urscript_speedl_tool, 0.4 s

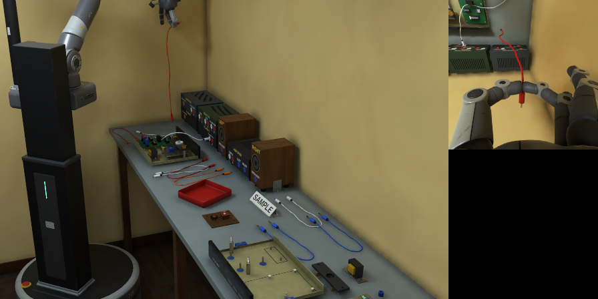R -274 485 3080, 11 97 23, -37 -17 91, 0, tips 0 -13 158, 30 94 176, 0 8 160, -30 99 175. Base. Camera 1860, 0 36 93, 100 0 0

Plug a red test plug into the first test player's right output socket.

speedl(in_tool([0.056, 0.013, -0.009, 0.06, 0.12, -0.01]), a=5)
rq_move(255)
set_thumb([0.000, 0.000, 0.000])
set_index([0.000, 0.000, 0.000])
set_middle([0.000, 0.000, 0.000])
set_ring([0.000, 0.000, 0.000])
set_base([0.000, 0.000, 0.000])
